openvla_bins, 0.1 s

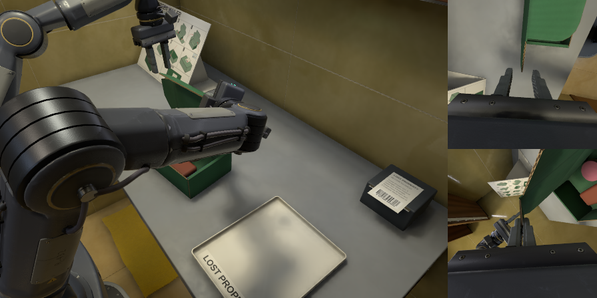R -33 -119 723, -31 -37 88, -38 89 24, 2. L -184 -242 888, 8 81 58, -71 46 -54, 34. Base. Camera 623, -1 -76 -65

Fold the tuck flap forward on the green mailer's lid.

128 128 128 128 128 128 0 128 128 128 128 128 128 80 128 128 128
